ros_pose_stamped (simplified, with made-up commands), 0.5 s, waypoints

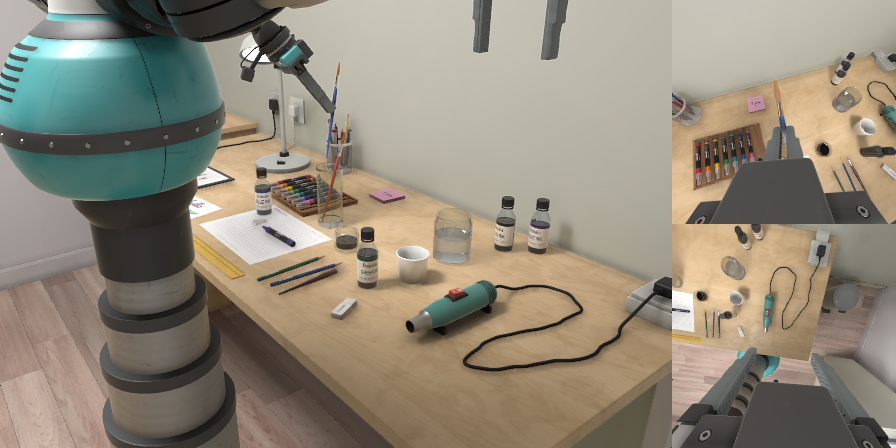R 389 -182 416, 0 0 -100, 0 -100 0, 80. L 528 331 248, 53 -29 -79, -34 -93 11, 6. Camera -209 -588 496, 58 71 -39, 77 -64 -2
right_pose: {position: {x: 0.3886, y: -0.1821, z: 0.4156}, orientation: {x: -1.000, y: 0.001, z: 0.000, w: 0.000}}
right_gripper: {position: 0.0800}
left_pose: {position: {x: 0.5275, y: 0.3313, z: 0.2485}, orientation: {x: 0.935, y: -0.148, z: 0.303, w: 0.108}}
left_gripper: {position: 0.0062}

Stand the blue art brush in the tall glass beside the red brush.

right_pose: {position: {x: 0.3887, y: -0.1820, z: 0.4154}, orientation: {x: -1.000, y: 0.001, z: 0.000, w: 0.000}}
left_pose: {position: {x: 0.5183, y: 0.3220, z: 0.1821}, orientation: {x: 0.934, y: -0.146, z: 0.304, w: 0.114}}
left_gripper: {position: 0.0001}
